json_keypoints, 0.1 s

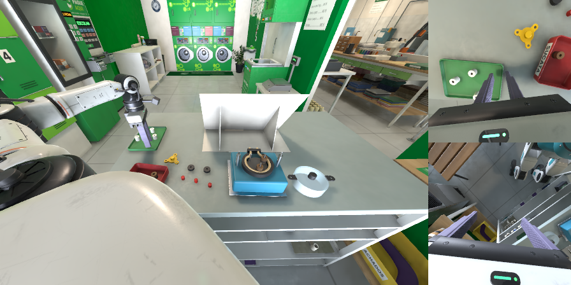R 397 -333 1138, 0 0 -100, 0 100 0, 128. L 248 651 910, 0 0 -100, -47 -88 0, 34. Base. Head 48 39. Camera 127 64 1323, 52 58 -63, 74 -67 0
{"right": {"points": [396.9, -332.9, 1258.4, 396.7, -406.7, 1138.2, 397.0, -258.7, 1138.5]}, "left": {"points": [247.6, 651.8, 1030.4, 234.9, 627.8, 910.5, 260.3, 675.0, 910.4]}, "base": [0.0, 0.0, 0.000], "head": [0.837, 0.680]}

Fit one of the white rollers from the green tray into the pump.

{"left": {"points": [247.4, 651.8, 1030.5, 234.8, 627.8, 910.6, 260.2, 675.0, 910.4]}, "base": [0.0, -0.1, 0.000]}
